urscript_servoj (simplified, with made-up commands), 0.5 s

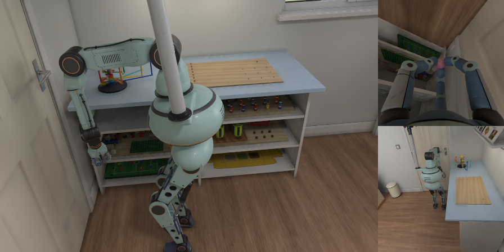R joints -3 82 96 -116 20 112, 391 -52 524, 10 -30 -95, 99 14 6, 14, tips 0 -16 146, 13 7 146, -12 6 146. Torso joints 291. Base. Camera -240 1150 1536, 11 -83 -54, -99 -10 -5
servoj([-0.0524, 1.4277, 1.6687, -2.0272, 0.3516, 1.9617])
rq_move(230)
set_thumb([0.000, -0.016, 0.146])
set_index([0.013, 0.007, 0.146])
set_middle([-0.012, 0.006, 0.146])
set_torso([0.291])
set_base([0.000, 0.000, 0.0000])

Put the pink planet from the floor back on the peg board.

servoj([-0.0369, 1.0883, 1.8922, -1.5297, 0.2992, 1.4889])
rq_move(254)
set_thumb([0.000, -0.004, 0.140])
set_index([-0.001, -0.003, 0.137])
set_middle([0.002, -0.002, 0.138])
